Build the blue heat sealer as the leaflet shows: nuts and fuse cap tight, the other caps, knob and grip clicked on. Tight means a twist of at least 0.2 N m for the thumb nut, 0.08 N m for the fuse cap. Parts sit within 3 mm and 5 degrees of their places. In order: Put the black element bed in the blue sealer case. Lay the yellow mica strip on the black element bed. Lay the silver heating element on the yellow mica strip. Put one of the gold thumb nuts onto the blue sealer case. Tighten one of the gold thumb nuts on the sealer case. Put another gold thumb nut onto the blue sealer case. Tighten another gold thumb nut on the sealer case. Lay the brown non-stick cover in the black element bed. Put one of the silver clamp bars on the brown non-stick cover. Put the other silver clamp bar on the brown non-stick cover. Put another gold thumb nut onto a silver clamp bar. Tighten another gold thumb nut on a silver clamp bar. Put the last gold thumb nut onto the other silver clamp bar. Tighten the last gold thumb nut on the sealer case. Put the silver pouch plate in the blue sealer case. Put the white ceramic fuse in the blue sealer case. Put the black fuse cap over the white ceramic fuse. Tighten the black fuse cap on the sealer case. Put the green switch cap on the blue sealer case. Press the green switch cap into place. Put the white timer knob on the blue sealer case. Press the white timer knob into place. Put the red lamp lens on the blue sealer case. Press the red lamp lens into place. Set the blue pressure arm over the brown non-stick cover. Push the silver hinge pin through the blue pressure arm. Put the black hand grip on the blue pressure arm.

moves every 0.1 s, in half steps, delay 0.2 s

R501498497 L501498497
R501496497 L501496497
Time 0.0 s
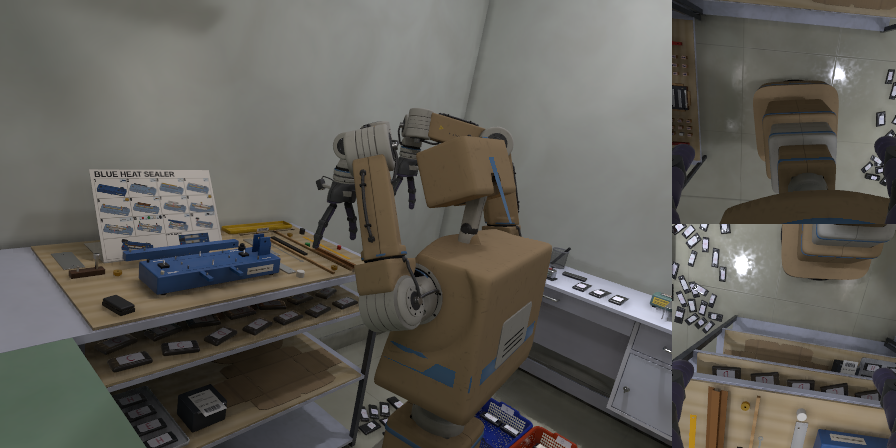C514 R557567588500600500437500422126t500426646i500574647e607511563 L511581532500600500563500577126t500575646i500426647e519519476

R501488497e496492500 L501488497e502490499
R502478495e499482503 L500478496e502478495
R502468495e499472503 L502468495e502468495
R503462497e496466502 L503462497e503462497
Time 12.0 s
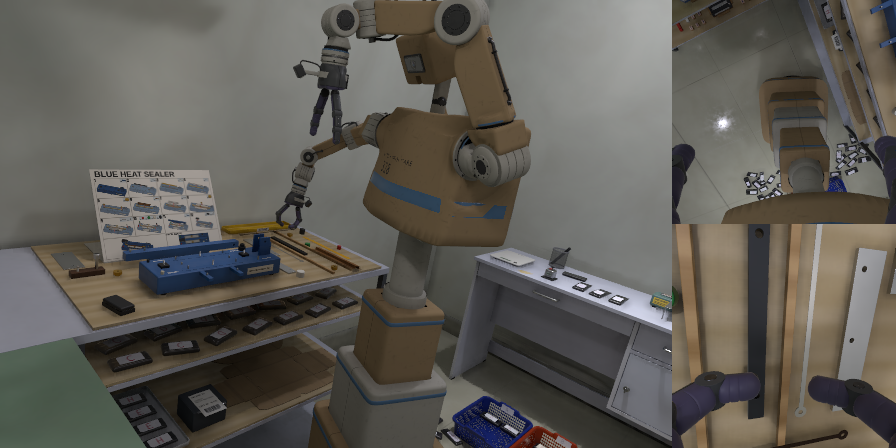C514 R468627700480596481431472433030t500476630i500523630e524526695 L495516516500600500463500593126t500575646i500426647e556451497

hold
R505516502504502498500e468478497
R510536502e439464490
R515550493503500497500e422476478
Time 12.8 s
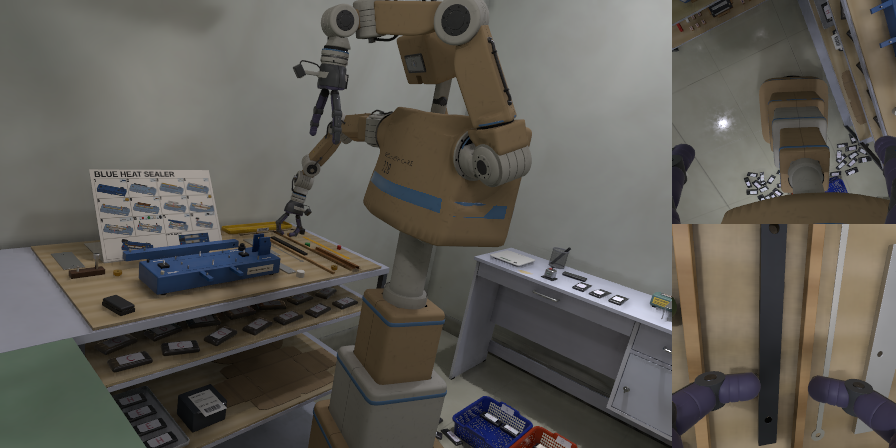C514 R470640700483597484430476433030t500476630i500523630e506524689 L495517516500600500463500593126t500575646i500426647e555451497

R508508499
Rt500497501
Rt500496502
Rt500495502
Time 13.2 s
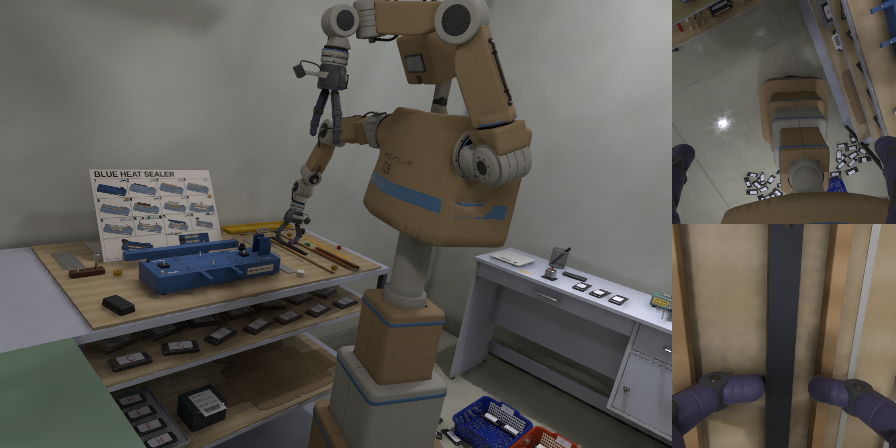C514 R470645700484598485430478433027t500479629i500523630e503527687 L495517516500600500463500593126t500575646i500426647e556451497

Rt500502502i500495500
R508506499t500504501
R510508498
Rt500502501i500495500
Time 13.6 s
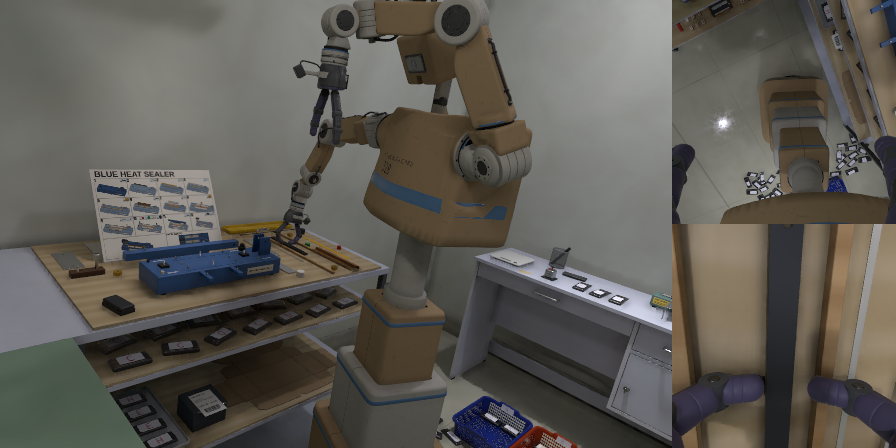C514 R471645700484598485429479433024t500481629i500521630e503527687 L495517516500600500463500593126t500575646i500426647e555451497

Rt500501502
Rt500501502i500495500
Rt500502502i500501500
Rt500501500i500495498
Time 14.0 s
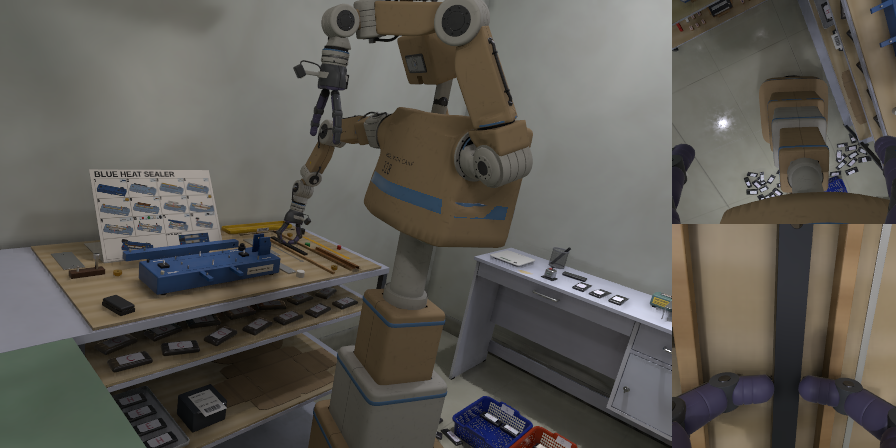C514 R471645700485598486429479433014t500486628i500517630e503527687 L495517516500600500463500593126t500575646i500426647e555451498

hold
Ri500493498
Rt500501500
hold
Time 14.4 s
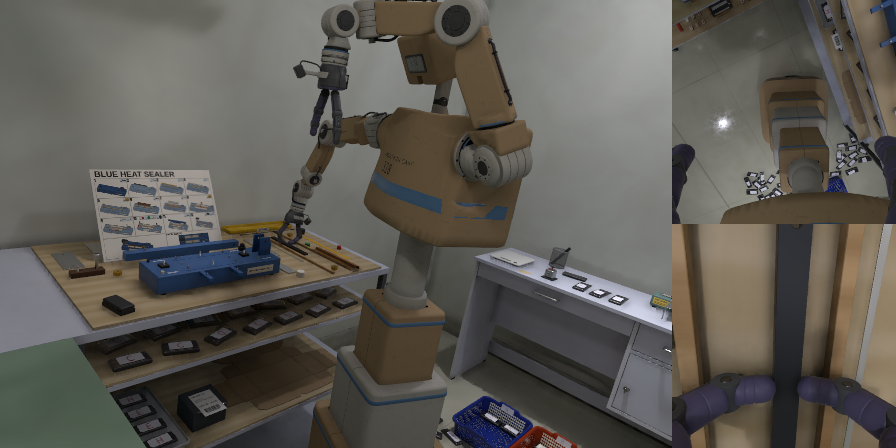C514 R471645700484598486429479433014t500486628i500516630e503527687 L495517516500600500463500593126t500575646i500426647e555451498

R504502494
R504494494
R504478494
R504448494
R501416488499498503500t500504498e568448535 Le500500500
R499392472500488500500t500505498i500494497
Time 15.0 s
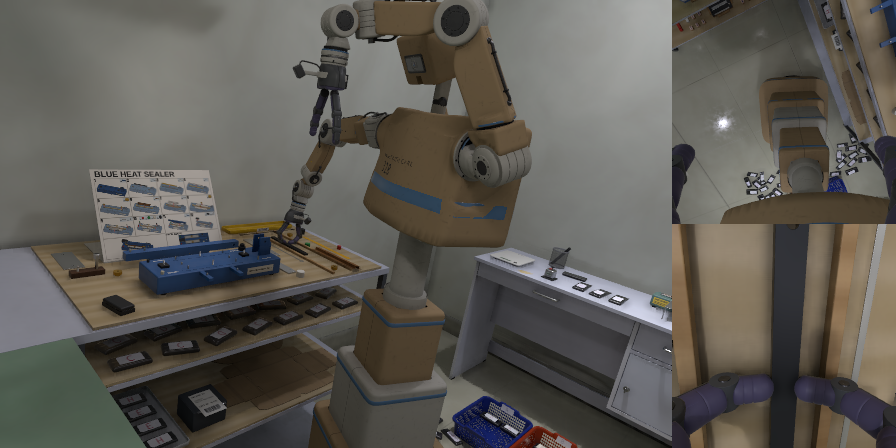C514 R471643700484597485429478433013t500485630i500514630e508523690 L495517516500600500463500593126t500575646i500426647e556451497

R491376460504476498500i500493497
R481390434504462498500t500506497i500492496
R474412413505450496500i500491496
R470440397505442496500t500507496i500490495
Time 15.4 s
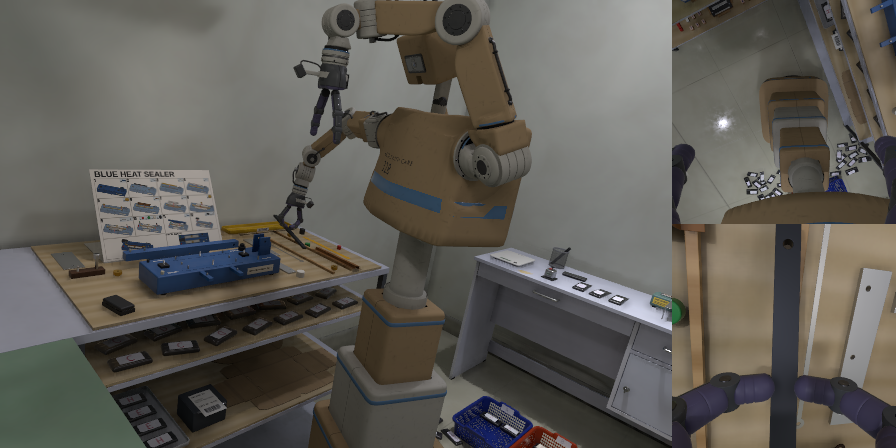C514 R470621694485598485438478425012t500486630i500514631e521513695 L495516516500600500463500593126t500575646i500426647e556451497

R468462385505434496500i500489494
R468480379502430495500
R465490373500428496500t500508495i500487493
R465496373498430496500
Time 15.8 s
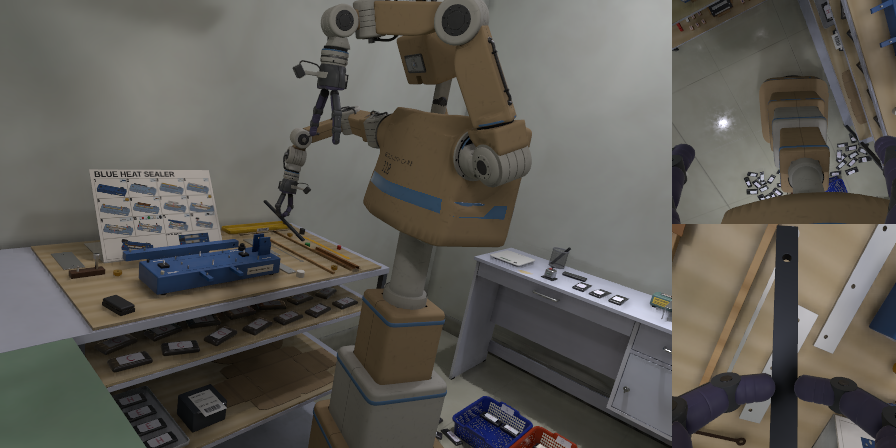C514 R463610672494599484475483405012t500486630i500514631e512515692 L495517516500600500463500593126t500575646i500426647e556451497

R467496377498430496500t500510494i500486492e406530441
R467496381497432497500e406522430
R466496384495434498500i500484491e410516422
R474496402495446498500t500511493e428510427
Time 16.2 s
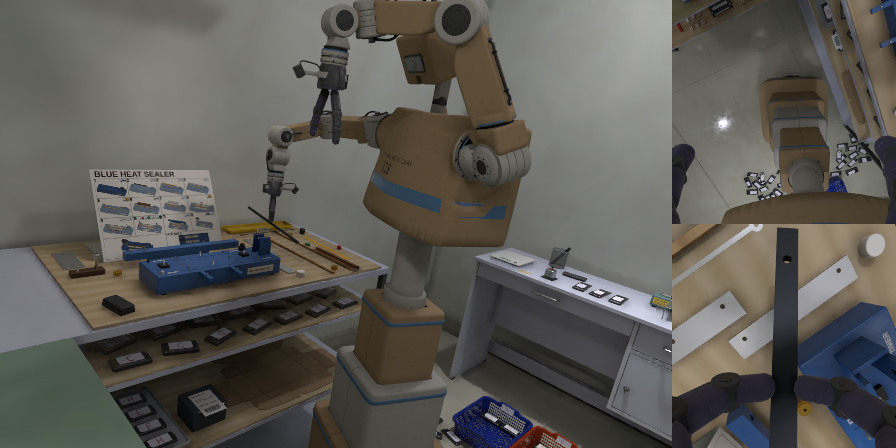C514 R456610645505598483526482405012t500486630i500514631e492521681 L495517516500600500463500593126t500575646i500426647e556451497

R484496429496460500500i500483490e448500442
R495496463496478502500
R501496488t500512492i500481489
hold
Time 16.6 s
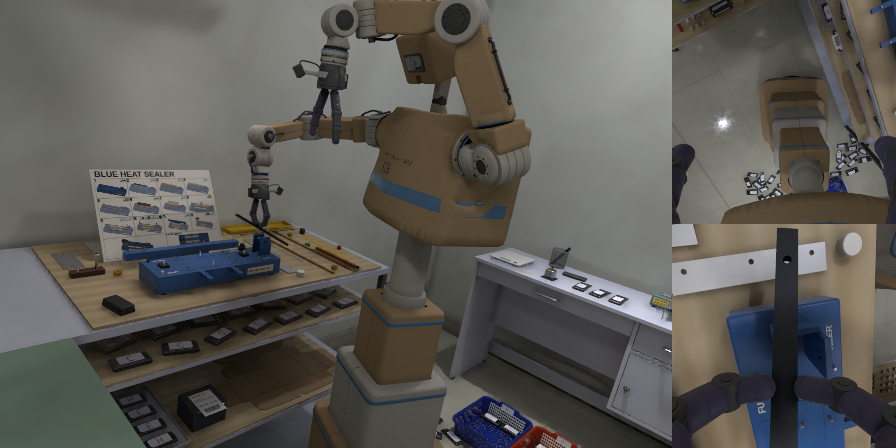C514 R451610627513598483558478421012t500486630i500515631e481522669 L495517516500600500463500593126t500575646i500426647e556450497

Rt500513491i500480487
hold
Rt500514490i500478486
R502498499
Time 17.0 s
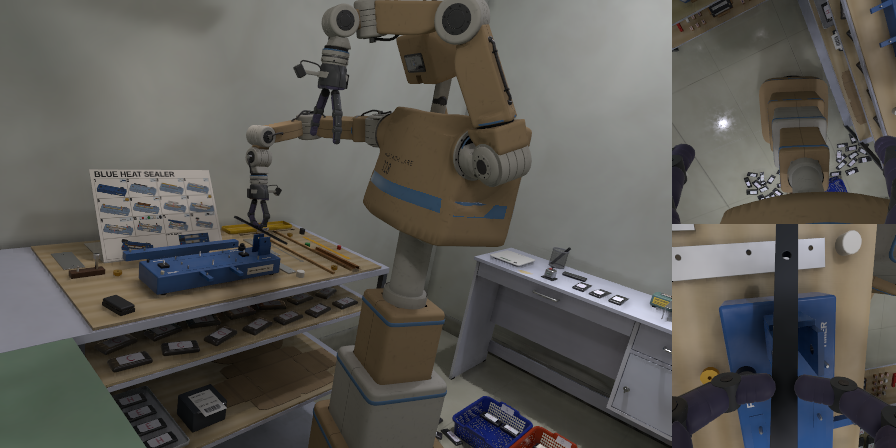C514 R451610627513598482558478422012t500486630i500515631e481522669 L495516516500600500463500593126t500575646i500426647e556450497

Rt500515490i500477485
hold
R504498498t500516489i500476483
hold
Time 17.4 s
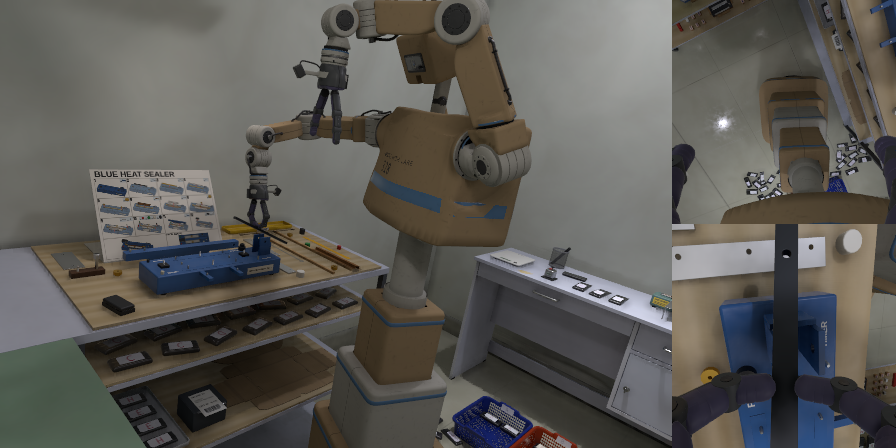C514 R451610627513598482558478422012t500486630i500515631e481522669 L495517516500600500463500593126t500575646i500426647e556450497

hold
B502500502
B508502505
R501498497 B517506509
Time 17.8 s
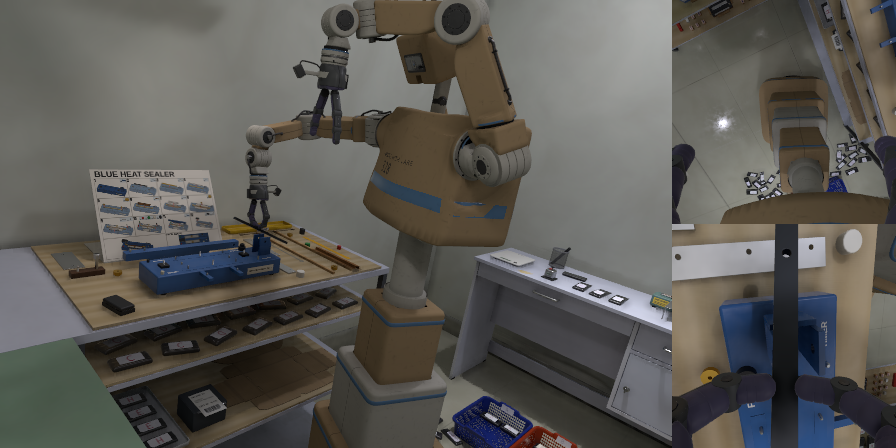C514 R450610626513598482558478422012t500486630i500515631e481522669 L495516516500600500463500593126t500575646i500426647e556450497

B526509513
B532510516
B536512518
B539513520
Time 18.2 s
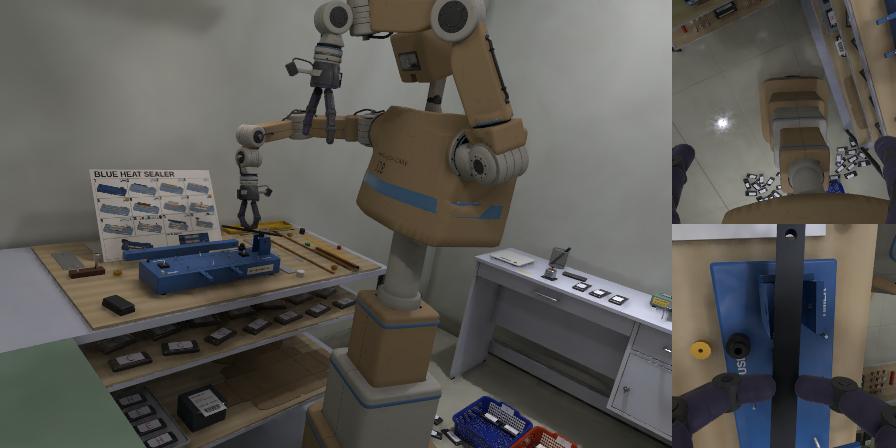C514 R440610615513598483561478424012t500486630i500515631e468522658 L488517506500600500460500592126t500575646i500426647e550450489

B539513520
B537512519
B532511517
B526508513
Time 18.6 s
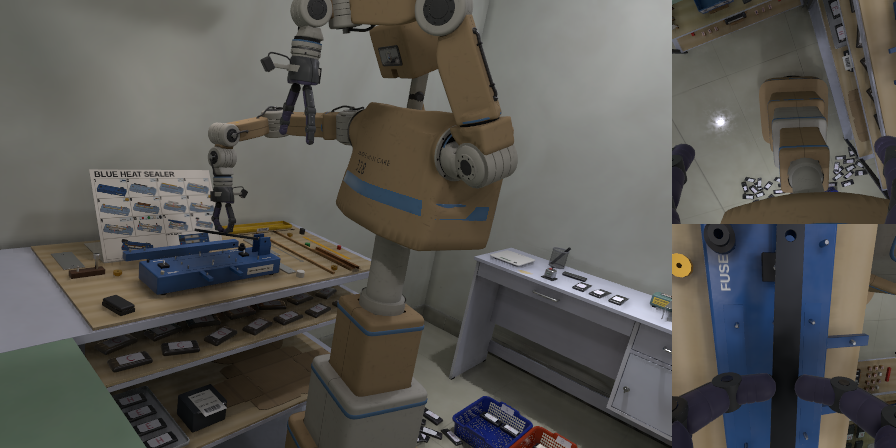C514 R424610597514598484565478428012t500486630i500515631e451522642 L479517491500600500455500589126t500575646i500426647e541450478

B517505508
R506496504500500500500 B508503504
hold
hold
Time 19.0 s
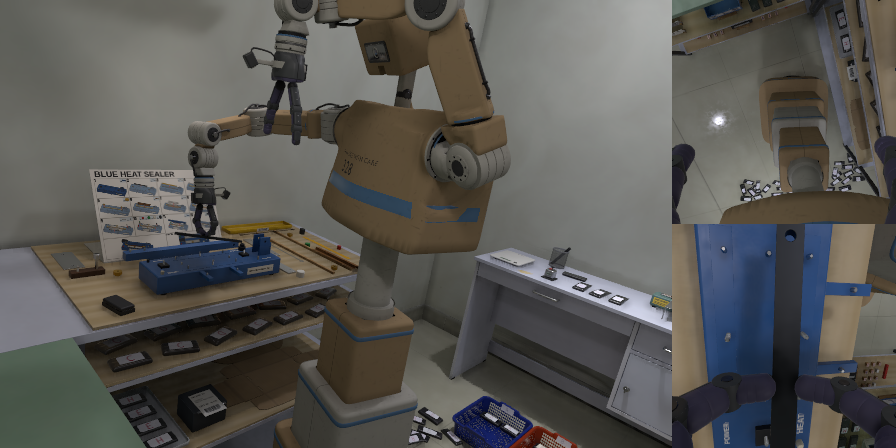C514 R416610587515598484567478429012t500486630i500515631e442522634 L474517483500600500452500588126t500575646i500426647e538450472

hold
hold
hold
hold
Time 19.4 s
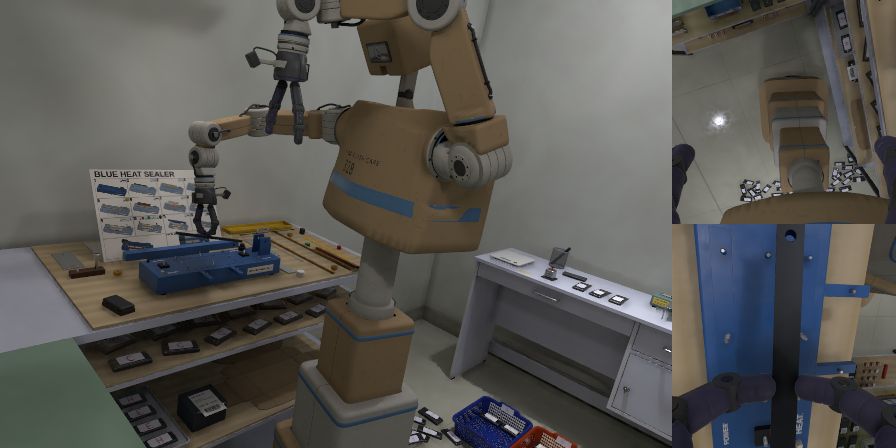C514 R417610588515598484567478429012t500486630i500515631e442522633 L475517483500600500452500588126t500575646i500426647e537450472

hold
R504514500
R503534501
R503550501
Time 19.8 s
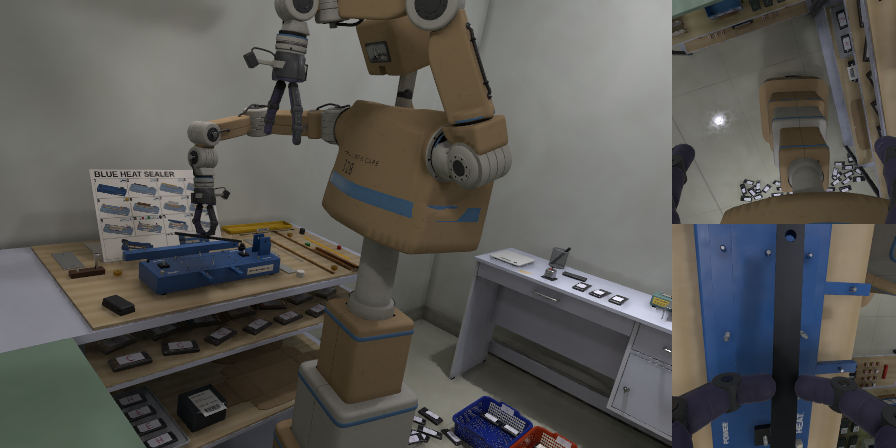C514 R417612587515598484567478429012t500486630i500515631e442523633 L475516483500600500452500588126t500575646i500426647e537450472

R503556501
R503548501
R503536501
R502518499
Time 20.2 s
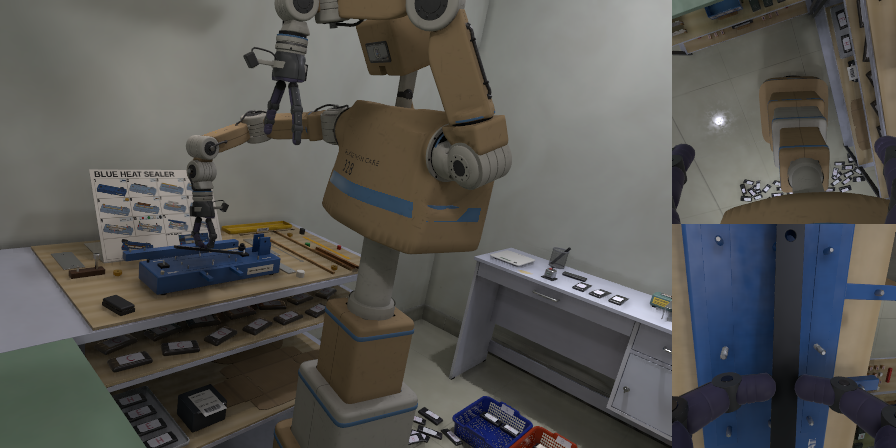C514 R417623588515598484567478429012t500486630i500515631e441528630 L474517483500600500452500588126t500575646i500426647e537450472

hold
hold
hold
R504496498506500504500
R503496497512500508500
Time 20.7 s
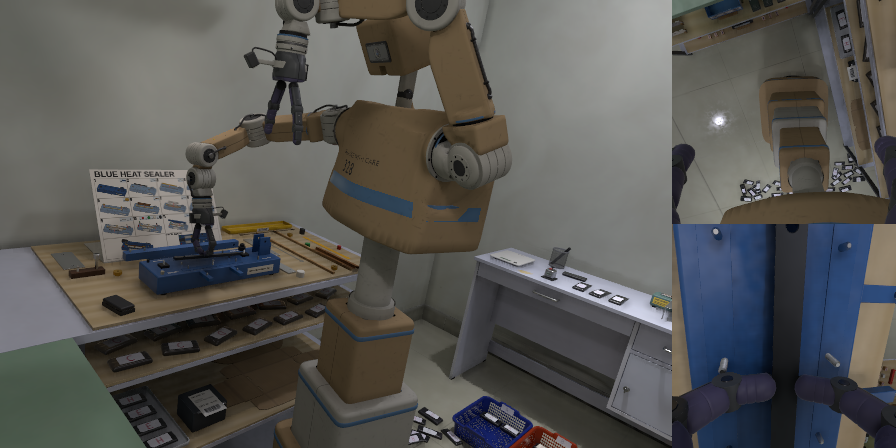C514 R417626588515598484567478429012t500486630i500515631e441529629 L475516483500600500452500588126t500575646i500426647e537450472

R502496495514500511500
R502496495513500510500
R501496497515500509500
R501496497515502509500
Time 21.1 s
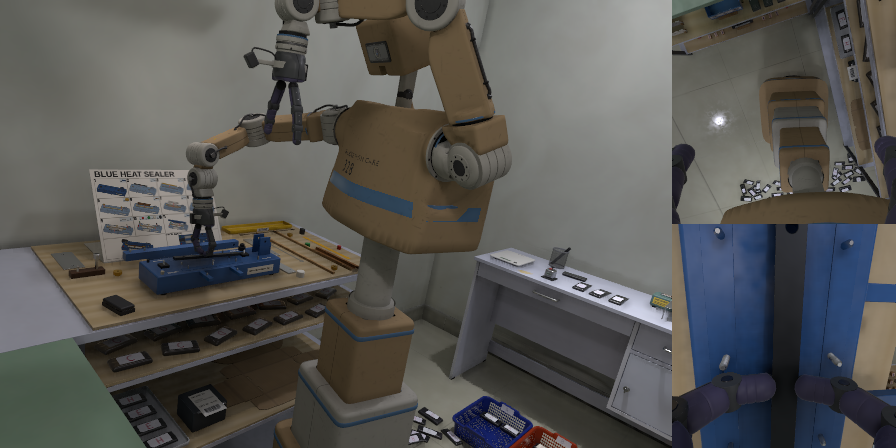C514 R416626588510599492568488428012t500486630i500515631e440529628 L474517483500600500452500588126t500575646i500426647e537450472

R502502499510500507500
R502506499503500503500
R503510501
R504510500
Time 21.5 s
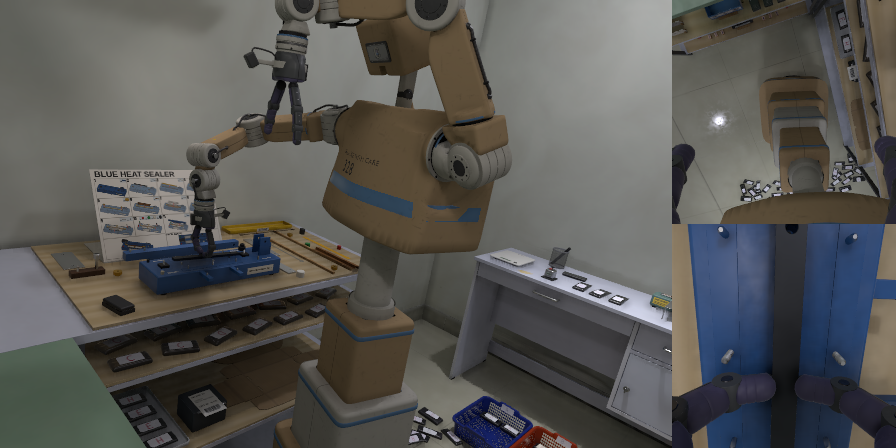C514 R416627588505600500568497427012t500486630i500515631e439530625 L475517483500600500452500588126t500575646i500426647e537450472

hold
hold
Ri500476485
hold
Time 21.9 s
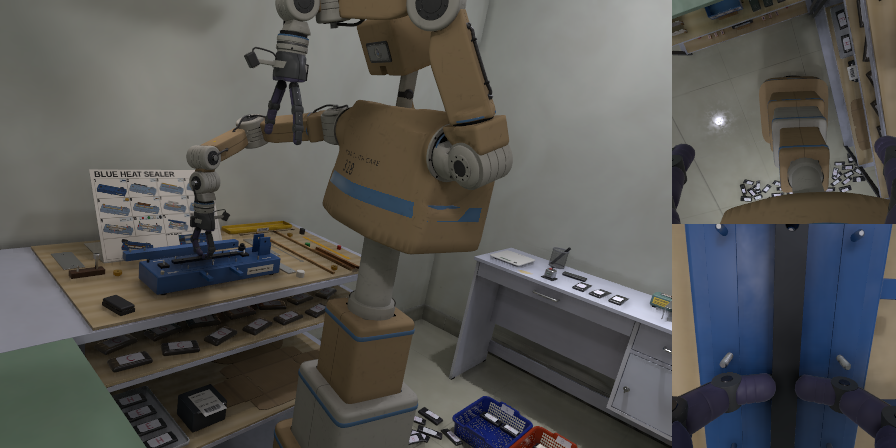C514 R416628588504600500568497427012t500486630i500515631e439530625 L475517483500600500452500588126t500575646i500426647e537450472

R504502500
R504492500
R504482500 L504498498
R504482498
Ri500475483
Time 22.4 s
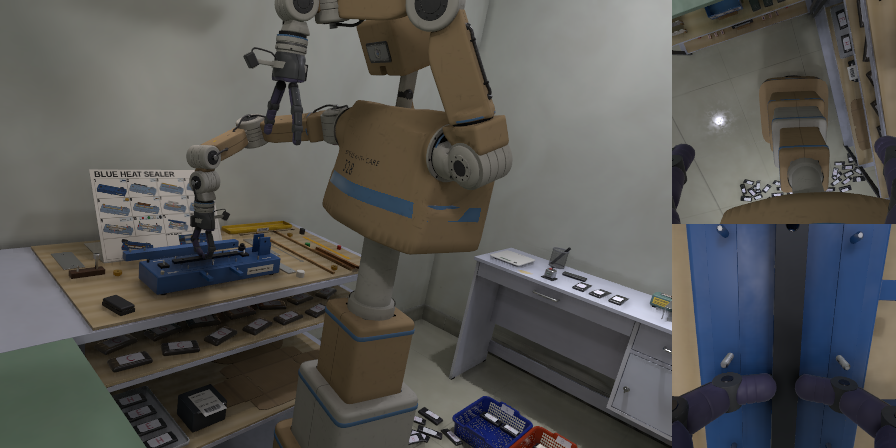C514 R416626588505600500568497427012t500487630i500515632e439530625 L474517483500600500452500588126t500575646i500426647e537450472

R504494498
hold
hold
hold
R502496499502500499500
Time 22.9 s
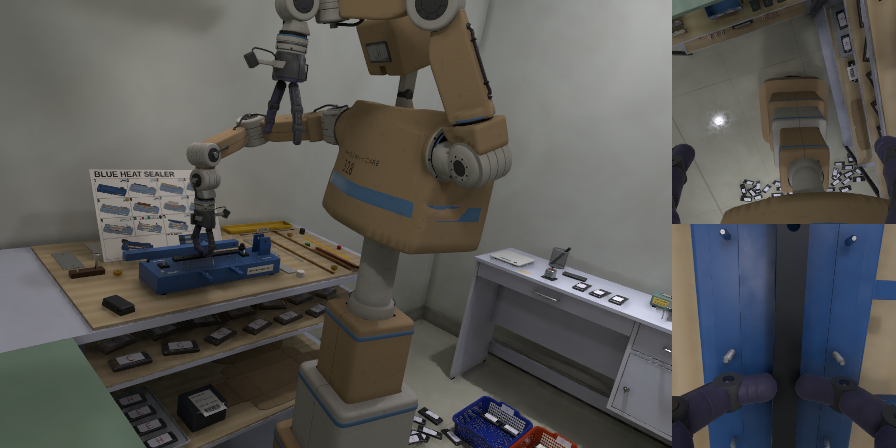C514 R416626588505600500568497427012t500487630i500515632e439529626 L474517483500600500452500588126t500575646i500426647e537450472

R500498500504500498500
R501502502
R502506499
R504510498
R504510500
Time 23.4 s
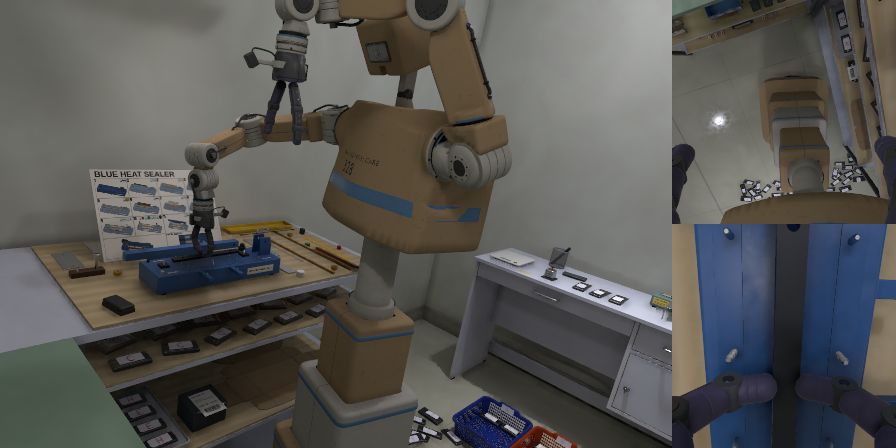C514 R415626588506600502568497427012t500487630i500515632e439530624 L474517483500600500452500588126t500575646i500426647e537450472

hold
hold
hold
Ri500474481
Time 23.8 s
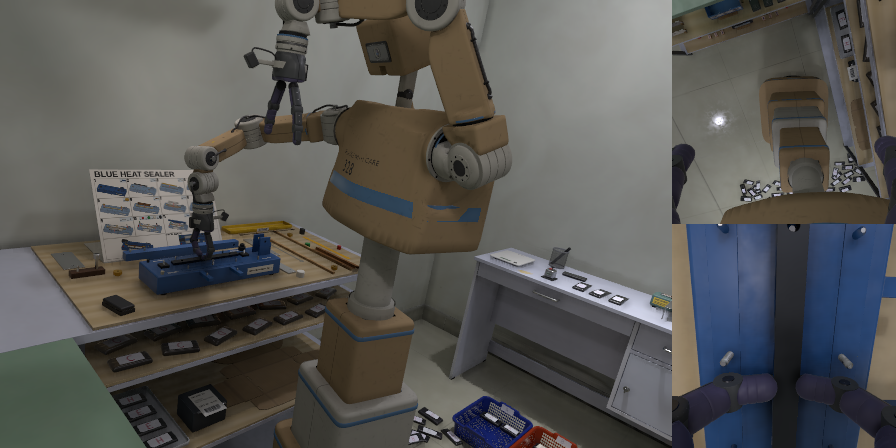C514 R415628587505600501568497427012t500487629i500516632e439531624 L474517483500600500452500588126t500575646i500426647e537450472

Rt500511492i500480487
Rt500504498i500492497
Rt500499500i500501500
Rt500497500i500503500
Rt500494501i500506500
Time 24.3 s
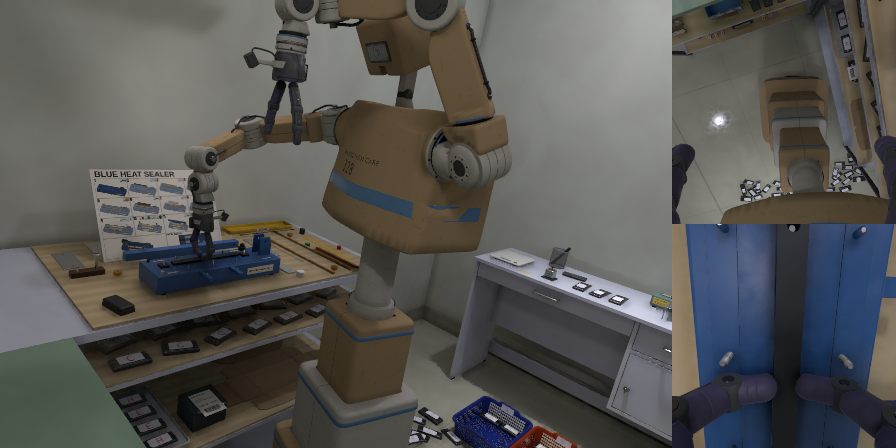C514 R415628587505600501568497427012t500487630i500515632e439531624 L474517483500600500452500588126t500575646i500426647e537450472

Rt500491500i500508499
Rt500493500i500505499
hold
Ri500500499
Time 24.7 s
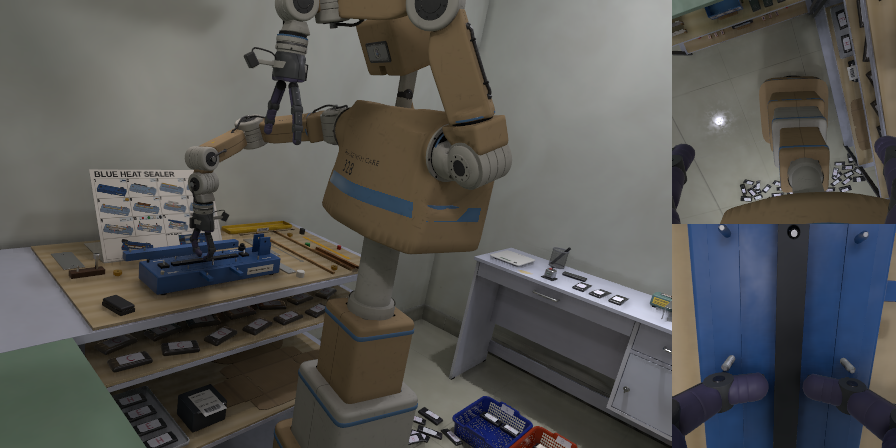C514 R416628588506600502568497427027t500479630i500522632e439531624 L474517483500600500452500588126t500575646i500426647e537450472

hold
R503494501
R508478512500506500500
R516462530501514502500
R530468563501532502500
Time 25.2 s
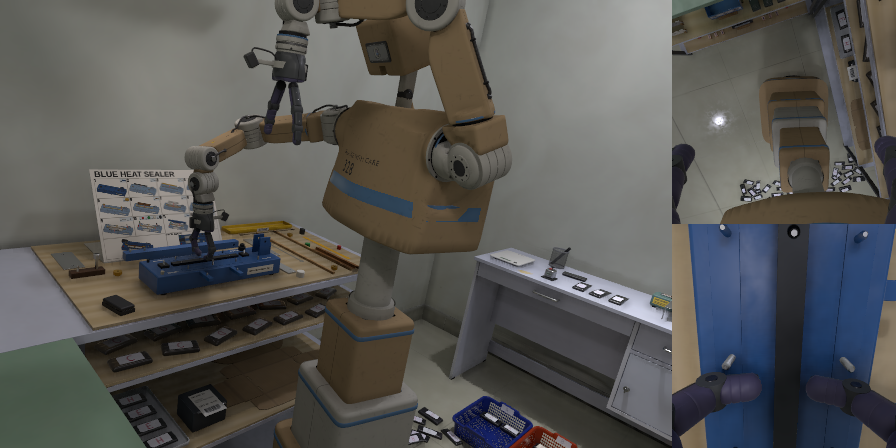C514 R416627589506600501567497426028t500477630i500522631e439530625 L474517483500600500452500588126t500575646i500426647e537450472

R541484593501546502500
R550494611503554501500
R550496611501556502500
R548496608501554502500
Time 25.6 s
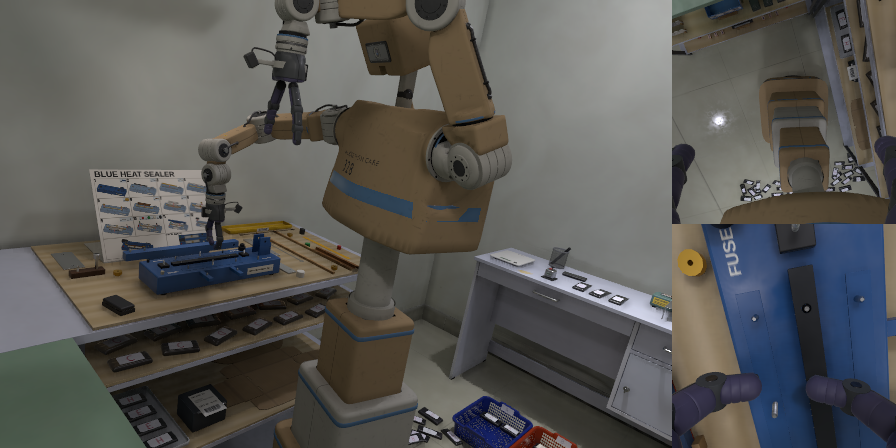C514 R423623607504600501542499409028t500477630i500522631e449526642 L475517483500600500452500588126t500575646i500426647e537450472

R549496610501554502500
R547498610501556502500
R548498612501556502500
R550496611501554502500
